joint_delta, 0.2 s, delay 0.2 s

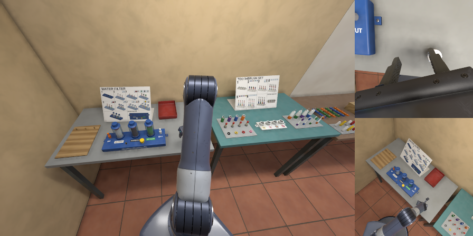R joints 44 47 95 28 24 -56, 442 -315 91, 33 -6 -94, -22 -98 -1, 58. Torso joints 586. Base. Camera 6 100 791, 58 -46 -67, -63 -78 0

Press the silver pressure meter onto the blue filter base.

R567552472562507342500 B500500500
